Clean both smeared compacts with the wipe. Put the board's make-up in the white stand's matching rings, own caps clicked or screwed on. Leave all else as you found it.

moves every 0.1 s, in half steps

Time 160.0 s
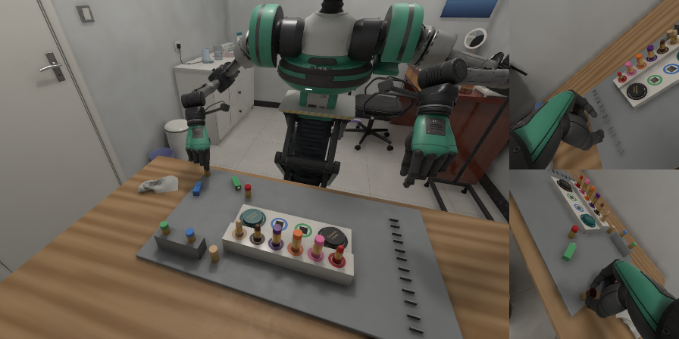C536 R456615414500600500520500402006t515532624i516562625m507544568r490540560l479540554e461571520 L584582354500600501532499595015t515474625i516432626m506457574r490460566l479461560e671541410

Rm500500497r500501497l500501498
R502490496
R505472490m500500497l500501498
R516456470r499501499 L500500500
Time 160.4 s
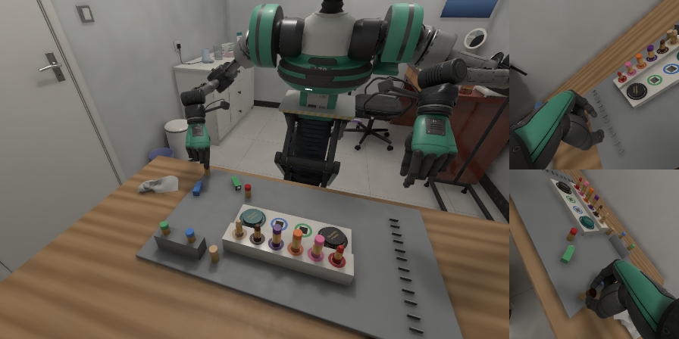C536 R456612413500600500520500402006t515532623i516562625m507544564r490541557l479541552e460571520 L584582354500600501532499595015t515474625i516432626m506457574r490460566l479461560e671541410

R534452442
R550454418i501491497m500501499r499501499
R553458407
R554460404e475518388
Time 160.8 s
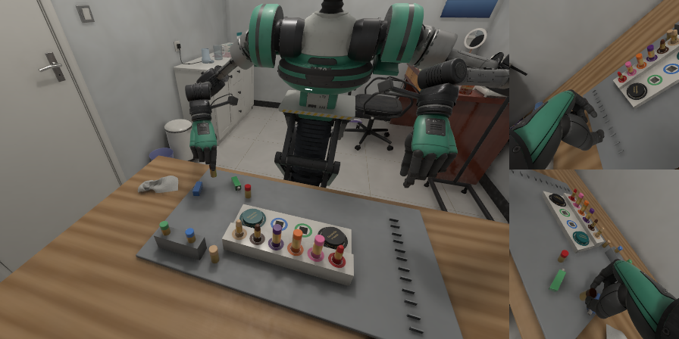C536 R466603397500600501520501402007t515532624i516562625m507545563r490542556l478541551e451571505 L584582354500600501532499595015t515474625i516432626m506457574r490460566l479461560e671541410

R555460403e495528384
R558460403497500500500e510530379
R558460403
R558460403
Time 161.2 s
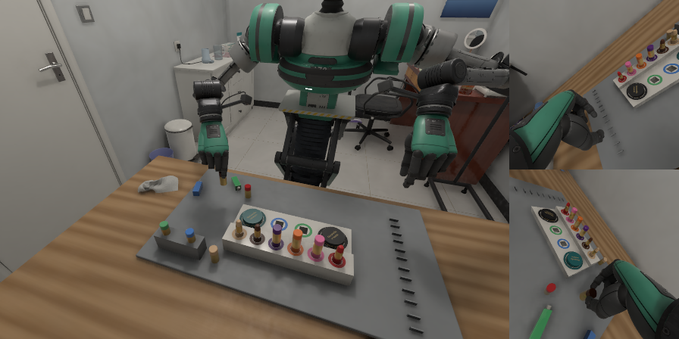C536 R477596378500600501520501402007t515532624i516562625m507545563r490542556l478541551e451576481 L584582354500600501532499595015t515474625i516432626m506457574r490460566l479461560e671541410

R555458403
R556458404
R556458404
R556460404
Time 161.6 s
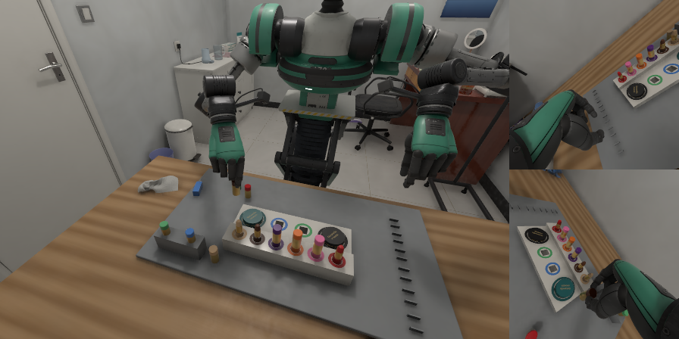C536 R487589361500600501520501402007t515532624i516562625m507545563r490542556l478541551e458576456 L584582354500600501532499595015t515474625i516432626m506457574r490460566l479461560e671541410

R556460404
R553474409
R549498416
R535524437
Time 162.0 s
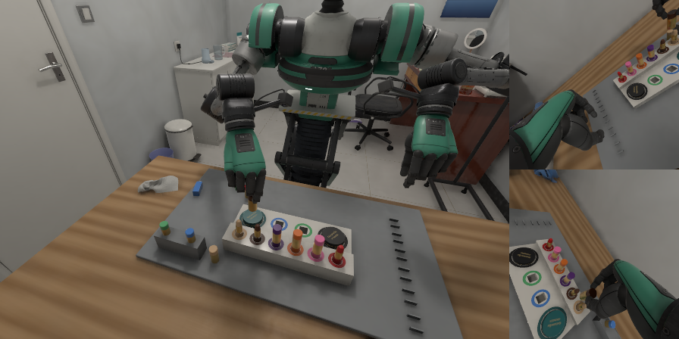C536 R499584340500600501520501402007t515532624i516562625m507545563r490542556l478541551e468571438 L584582354500600501532499595015t515474625i516432626m506457574r490460566l479461560e671541410

R518540466
R503536489
R499522501
hold
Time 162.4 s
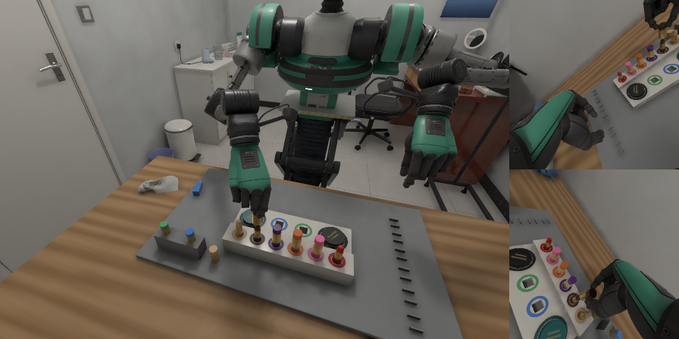C536 R500590338500600500520500402007t515532624i516562625m507545563r490542556l478541551e471571436 L584582354500600501532499595015t515474625i516432626m506457574r490460566l479461560e671541410

hold
hold
hold
hold
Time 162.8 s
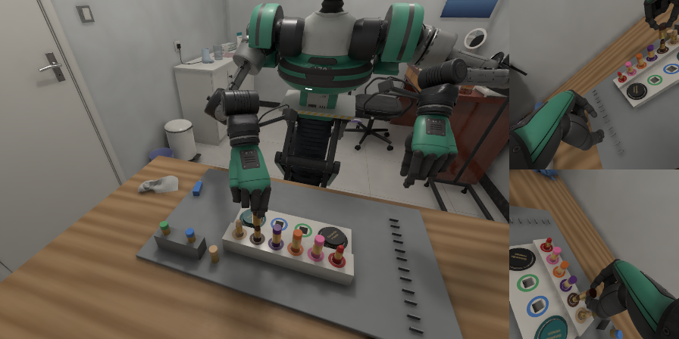C536 R500590338500600500520500402007t515532624i516562625m507545563r490542556l478541551e471572437 L584582354500600501532499595015t515474625i516432626m506457574r490460566l479461560e671541410

R500506500
R503514500
R503520500
R501522499
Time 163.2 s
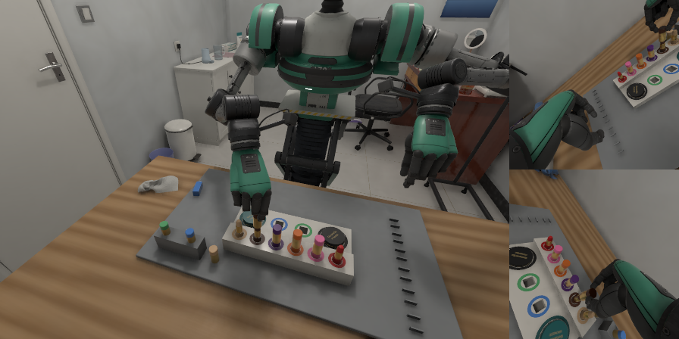C536 R500593338500600500520500402007t515532624i516562625m507545563r490542556l478541551e471572437 L584582354500600501532499595015t515474625i516432626m506457574r490460566l479461560e671541410

R500530500
R500538500
R499536501
R500526500
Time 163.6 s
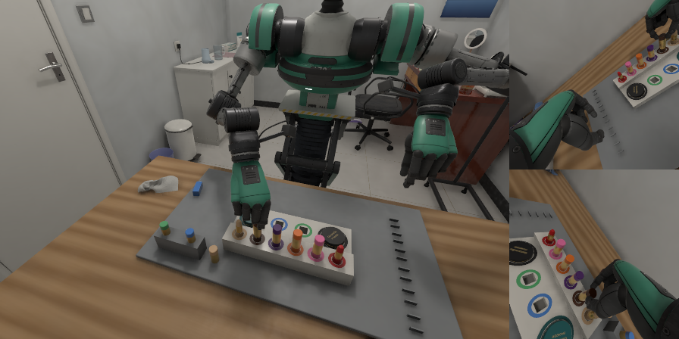C536 R500599337500600500520500402007t515532624i516562625m507545563r490542556l478541551e472574439 L584582354500600501532499595015t515474625i516432626m506457574r490460566l479461560e671541410

R500514500
R501506501
hold
hold
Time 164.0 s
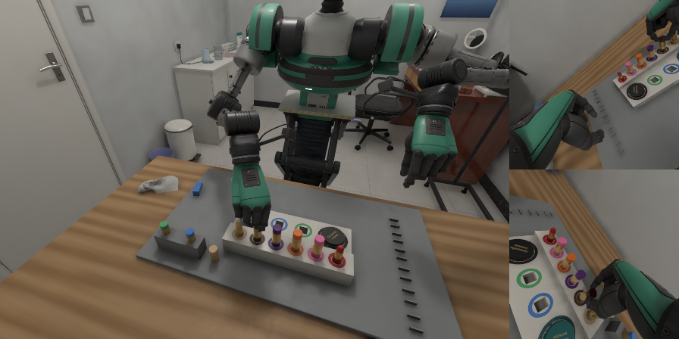C536 R500601338500600500520500402007t515532624i516562625m507545563r490542556l478541551e472575439 L584582354500600501532499595015t515474625i516432626m506457574r490460566l479461560e671541410

hold
Rt501505499i500496499
R500502500t499500500i500499500
Rt500499500i500501500
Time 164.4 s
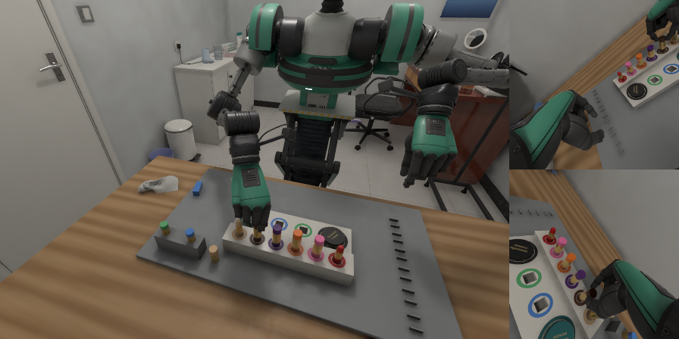C536 R500601338500600500520500402008t515531624i515563625m507545563r490542556l478541551e472575439 L584582354500600501532499595015t515474625i516432626m506457574r490460566l479461560e671541410

Rt500498500i500502500
Ri500501500
hold
Rm500500502r500500501l500499501
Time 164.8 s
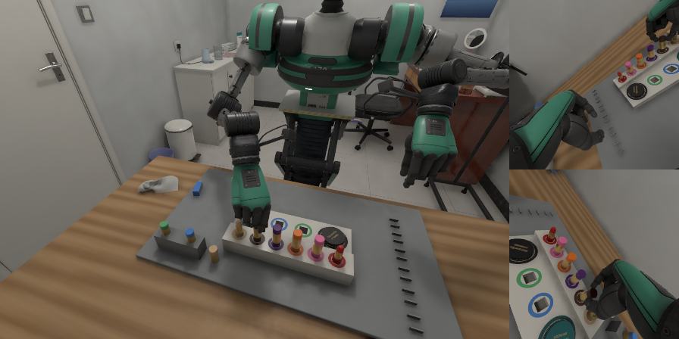C536 R500601338500600500520500402010t515529624i515564625m507545563r490542556l478541551e472575440 L584582354500600501532499595015t515474625i516432626m506457574r490460566l479461560e671541410

R500498500t500499500i500501500m500500504r500500502l501498503
R500488500t500498500i500502500m500499504r500499506l500498505
R500480500t500501501i500499501m499499510r500499509l501499508
R500474500t500503501i500496501
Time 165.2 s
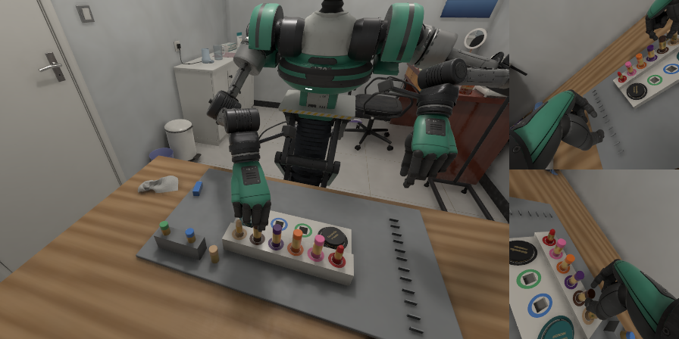C536 R500599338500600500520500402010t515529624i515565626m506543571r490541564l479539558e472575439 L584582354500600501532499595015t515474625i516432626m506457574r490460566l479461560e671541410

R500478500i500495500
R500484500t500505500i500493500l500500501
Rt500505500
Rt500502499i500498499
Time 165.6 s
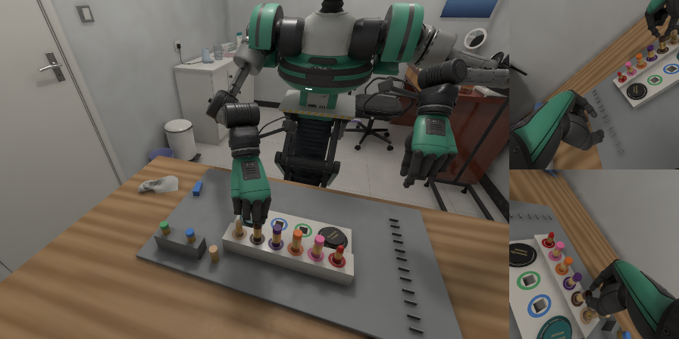C536 R500596338500600500520500402001t515534625i516558626m506544575r490541566l478539560e472574438 L584582354500600501532499595015t515474625i516432626m506457574r490460566l479461560e671541410

R500500500t501509498i502491497m500500498r500500499l500500499
R500508500t500502500i500499500m501500500r500499500
R500516500l501500500
R499522501m500500501
